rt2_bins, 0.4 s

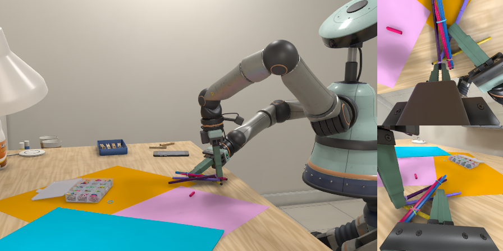R 431 364 23, 24 90 -36, 96 -26 -2, 0. L 345 351 41, -12 -8 -99, 56 -83 0, 6. Camera -229 1531 417, 49 -85 -17, -87 -50 0

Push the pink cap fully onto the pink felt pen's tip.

0 126 128 127 128 128 128 255 130 127 125 130 127 128 255
